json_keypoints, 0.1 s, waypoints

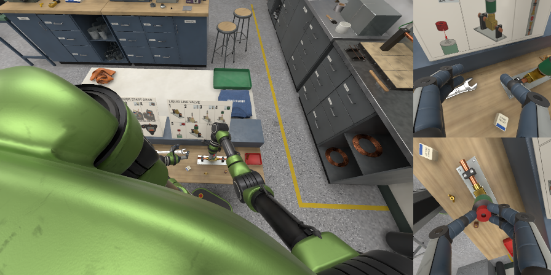R 392 148 932, 0 0 -100, 100 5 0, 18, tips 0 -18 144, 12 17 146, -12 18 146. L 318 345 931, 82 1 -58, 2 -100 0, 65, tips 0 42 145, 12 -41 147, -12 -40 146. Base. Head 29 63. Camera 88 32 1817, 40 21 -89, 48 -88 0
{"right": {"points": [392.3, 148.0, 1051.7, 372.9, 147.0, 931.8, 411.1, 149.0, 931.7], "thumb": [0.0, -17.7, 144.2], "index": [11.5, 17.2, 145.5], "middle": [-11.5, 18.1, 145.8]}, "left": {"points": [220.4, 343.5, 1000.4, 319.0, 302.5, 931.2, 317.6, 387.6, 931.0], "thumb": [0.0, 41.5, 145.1], "index": [11.5, -40.9, 146.8], "middle": [-11.5, -40.5, 146.3]}, "base": [0.0, 0.0, 0.000], "head": [0.497, 1.101]}

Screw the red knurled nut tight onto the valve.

{"right": {"points": [392.2, 147.6, 1052.4, 381.1, 149.3, 932.3, 404.5, 146.5, 932.4], "thumb": [0.0, 3.8, 134.7], "index": [11.5, 0.3, 139.6], "middle": [-11.5, 0.5, 139.3]}, "left": {"points": [220.3, 343.1, 1000.6, 319.0, 301.7, 931.3, 317.5, 387.6, 931.1], "thumb": [0.0, 41.7, 144.9], "index": [11.5, -41.4, 146.8], "middle": [-11.5, -40.8, 146.4]}, "base": [0.1, 0.4, 0.001], "head": [0.492, 1.100]}
